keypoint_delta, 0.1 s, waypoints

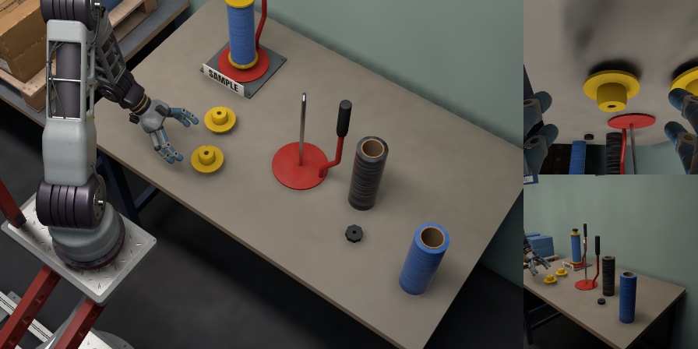R -248 1567 1117, 62 76 -18, 29 -1 96, 112, tips 18 -64 147, 18 64 147, -18 64 147, -18 -64 147. Camera 2403, -1 84 54, 100 2 0

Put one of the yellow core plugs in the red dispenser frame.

R536548492497501496500502504i500500500m500500500r500500500
